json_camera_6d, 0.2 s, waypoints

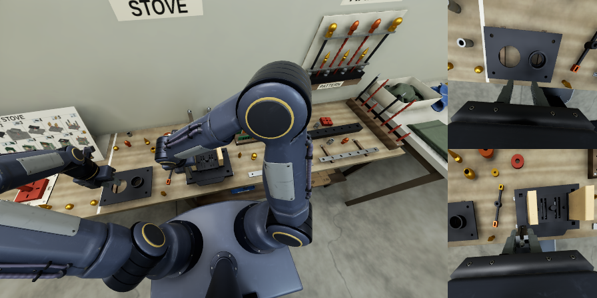R -166 71 631, -5 30 95, 98 -17 11, 22. L -474 148 633, 1 53 85, 98 -17 10, 38. Base. Camera 756, 0 -53 -85
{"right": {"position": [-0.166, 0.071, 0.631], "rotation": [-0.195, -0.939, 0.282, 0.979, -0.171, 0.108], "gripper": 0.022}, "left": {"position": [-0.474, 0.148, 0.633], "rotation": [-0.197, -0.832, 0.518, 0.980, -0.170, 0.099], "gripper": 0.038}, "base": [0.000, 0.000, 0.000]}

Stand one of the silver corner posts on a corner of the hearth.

{"right": {"position": [-0.167, 0.073, 0.633], "rotation": [-0.196, -0.939, 0.284, 0.979, -0.171, 0.110], "gripper": 0.001}, "left": {"position": [-0.474, 0.149, 0.633], "rotation": [-0.197, -0.832, 0.519, 0.980, -0.170, 0.099], "gripper": 0.038}, "base": [0.000, 0.000, 0.000]}
